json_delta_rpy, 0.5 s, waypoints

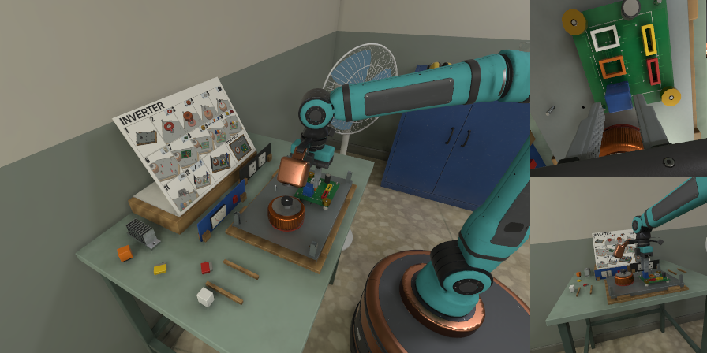R 469 307 919, 0 0 -100, -94 -34 0, 34. Base. Camera 77 818 1385, 62 -53 -58, -66 -75 -1

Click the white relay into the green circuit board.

{"arm": {"position": {"x": -18.6, "y": 123.7, "z": 37.5}, "rotation": {"roll": 0.3, "pitch": 0.0, "yaw": -0.9}, "grip": 0.38}, "base": {"forward": 0.0, "left": 0.2, "turn_left": 0.0}}
